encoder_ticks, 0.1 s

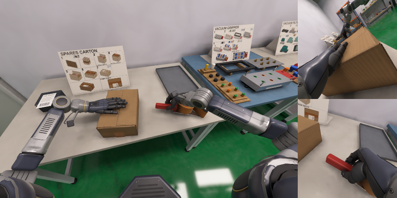R joints 60 74 -95 106 57 -50 60, 511 -139 818, -1 39 -92, 100 2 0, 16, tips 17 31 124, 21 63 126, 4 62 125, -12 60 122, -28 60 109. L joints 66 51 -72 83 109 -78 -74, 472 183 811, 10 -45 -89, -18 87 -46, 29, tips 56 -104 74, 26 -144 96, 4 -153 101, -18 -145 97, -40 -123 85. Torso joints 459. Base. Head -3 47. Camera 111 -4 1320, 68 -4 -73, -5 -100 0
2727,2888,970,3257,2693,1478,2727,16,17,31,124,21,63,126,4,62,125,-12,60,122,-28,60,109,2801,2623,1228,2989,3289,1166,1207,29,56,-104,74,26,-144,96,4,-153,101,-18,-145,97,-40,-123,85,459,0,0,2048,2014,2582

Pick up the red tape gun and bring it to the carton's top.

2759,2894,1016,3259,2811,1515,2688,1,18,61,111,20,43,119,5,53,122,-12,56,120,-27,59,108,2801,2622,1220,2991,3274,1172,1209,28,56,-103,75,26,-142,98,4,-149,106,-18,-144,99,-40,-123,85,459,0,0,2048,2013,2582
